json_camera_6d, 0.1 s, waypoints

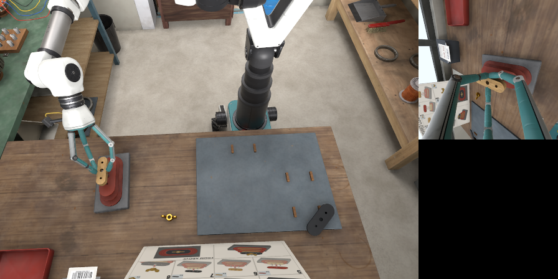R -345 93 774, 12 91 40, 40 -42 82, 16, tips 0 -3 199, 4 4 200, -31 17 199. Base. Camera 822, -3 -49 -87
{"arm": {"position": [-0.345, 0.093, 0.774], "rotation": [-0.908, -0.065, 0.414, 0.401, -0.416, 0.816], "gripper": 0.016, "thumb": [0.000, -0.003, 0.199], "index": [0.004, 0.004, 0.200], "middle": [-0.031, 0.017, 0.199]}, "base": [0.000, 0.000, 0.000]}

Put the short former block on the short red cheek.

{"arm": {"position": [-0.345, 0.100, 0.784], "rotation": [-0.908, -0.062, 0.414, 0.403, -0.403, 0.822], "gripper": 0.016, "thumb": [0.000, 0.008, 0.195], "index": [-0.011, -0.006, 0.193], "middle": [-0.020, 0.011, 0.197]}, "base": [0.000, 0.001, 0.000]}
